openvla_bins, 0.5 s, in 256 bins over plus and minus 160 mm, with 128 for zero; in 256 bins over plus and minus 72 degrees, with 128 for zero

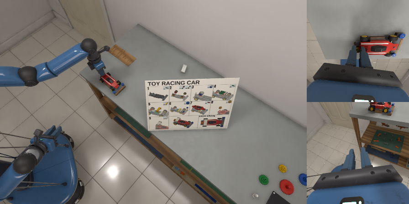R -473 134 947, 12 -49 87, 99 11 -8, 20. L -304 -173 1134, 2 43 90, 61 71 -35, 14. Base. Camera 1002, -2 -43 -90

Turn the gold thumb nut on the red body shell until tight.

128 128 128 128 128 128 56 128 128 128 128 127 127 78 128 128 128
